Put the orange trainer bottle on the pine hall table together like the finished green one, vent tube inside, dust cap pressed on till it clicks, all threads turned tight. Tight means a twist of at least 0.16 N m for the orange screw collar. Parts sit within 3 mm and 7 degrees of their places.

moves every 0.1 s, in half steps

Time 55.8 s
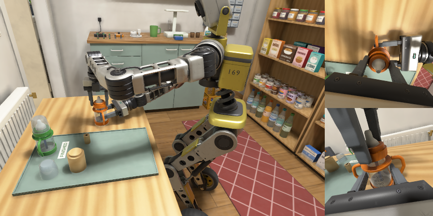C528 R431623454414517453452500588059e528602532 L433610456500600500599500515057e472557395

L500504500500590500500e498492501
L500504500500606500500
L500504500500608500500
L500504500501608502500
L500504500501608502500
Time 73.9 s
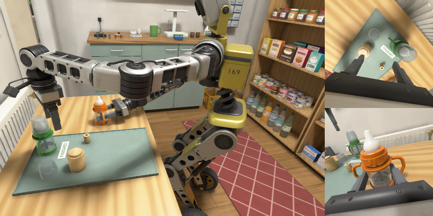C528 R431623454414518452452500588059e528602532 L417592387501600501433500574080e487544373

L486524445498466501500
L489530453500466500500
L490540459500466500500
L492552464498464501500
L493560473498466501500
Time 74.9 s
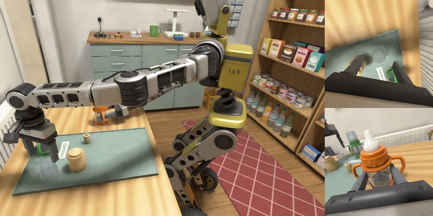C528 R431623454414518452452500588059e528602532 L412614370500600500404500526080e484551376

hold
hold
hold
L501518502
L499540503
L499556503
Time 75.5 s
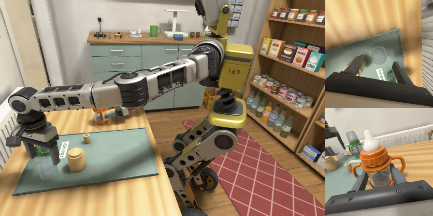C528 R431623454414518452452500588059e528602532 L412619371500600500404500526080e484553377

L501560502
L502552499
L500538500
L500524500
L498514501
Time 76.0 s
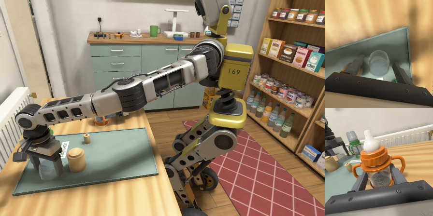C528 R431623454414518452452500588059e528602532 L413631371500600500404500527080e482558380

L500506500
hold
hold
L499500498498500501460
L499500498498500501460
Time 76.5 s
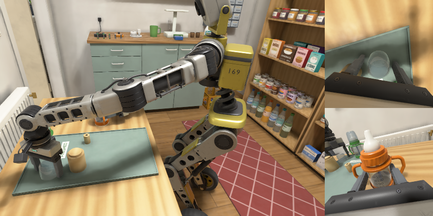C528 R431623454414518452452500588059e528602532 L412632371500600500404500527063e482559380

L500500500500500500475
hold
L500496500
L500474500
L500448500
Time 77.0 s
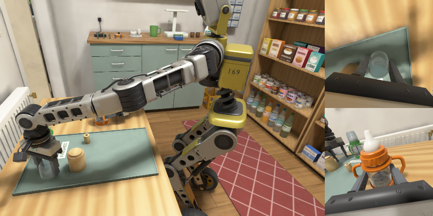C528 R431623454414518452452500588059e528602532 L412629371500600500404500527051e482558379

L501422502
L502404504
L504398516
L508404529
L513418553
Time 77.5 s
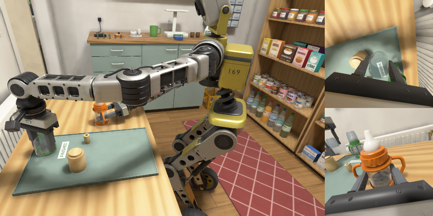C528 R431623454414518452452500588059e528602532 L413605374499600500404500527051e486548374

L517436573
Re500502500 L521458589e505482496
L523478599
L525490602
L525496602502502499500
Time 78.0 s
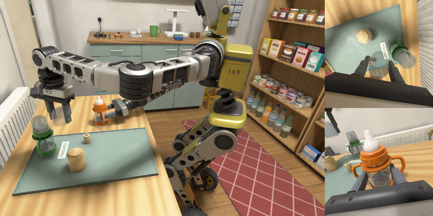C528 R431623454414518452452500588059e528602532 L419594398499600499404500526051e486545373

L525498602
L525496602
L525496602
L524498600
L524498600e468496539
